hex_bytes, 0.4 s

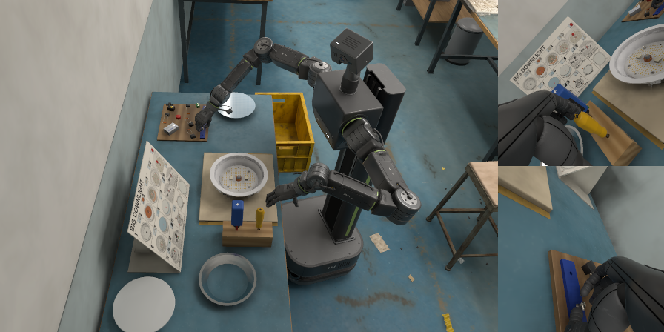R -156 1411 1529, -17 98 7, -68 -7 -73, 9, tips 15 25 90, 14 55 92, 5 37 62, -9 34 55, -18 33 50. L 179 1186 921, 0 100 0, 99 0 -16, 81, tips 13 10 103, 18 -89 104, 3 -90 105, -11 -90 102, -24 -88 86. Base. Camera 1410, 4 74 68, 100 -5 0

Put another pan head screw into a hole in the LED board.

7EE805779800800800E198008127FE800800800800800800800800800800800800800800800800800800000800800800800800800800800800800800800800800800800800800
